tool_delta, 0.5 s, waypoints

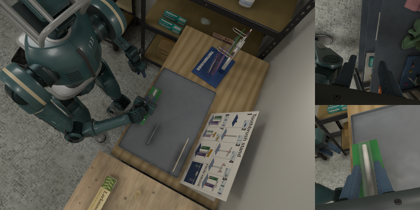R 41 1085 438, 36 64 68, 89 0 -46, 25. L -17 1252 672, 28 95 -15, 78 -31 -55, 40. Base. Camera 2002, 6 94 35, 100 -7 0

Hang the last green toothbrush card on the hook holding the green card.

R500500500500500500498 L500500500 B503511527
